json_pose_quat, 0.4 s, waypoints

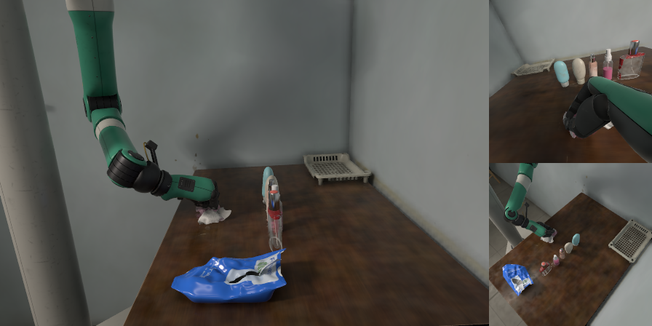R 251 -151 23, 57 37 -73, 54 -84 0, 0, tips 22 47 152, 25 66 154, 9 56 79. Camera -293 -857 385, 68 69 -27, 70 -71 -5
{"arm": {"position": [0.251, -0.151, 0.023], "rotation": [0.102, -0.892, -0.264, -0.351], "gripper": 0.000, "thumb": [0.022, 0.047, 0.152], "index": [0.025, 0.066, 0.154], "middle": [0.009, 0.056, 0.079]}}

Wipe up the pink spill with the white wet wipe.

{"arm": {"position": [0.254, -0.148, 0.025], "thumb": [0.023, 0.054, 0.150], "index": [0.026, 0.060, 0.152]}}
